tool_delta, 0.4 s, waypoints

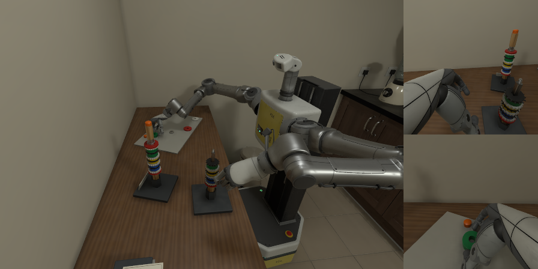R -296 684 1114, -12 87 -48, -97 0 25, 32, tips 14 18 123, 16 84 124, 7 47 81, -11 44 71. L 97 479 499, -19 87 46, 92 0 38, 32, tips 14 -17 123, 16 -84 124, 7 -47 80, -11 -43 71. Base. Camera 710, 1 52 85, 100 -2 0

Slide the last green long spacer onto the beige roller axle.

R497500505500500500499t501500500i501499499m500500500r500500500 L500501500500500500499t500501500i500500499m500500500r500500500 B500500500
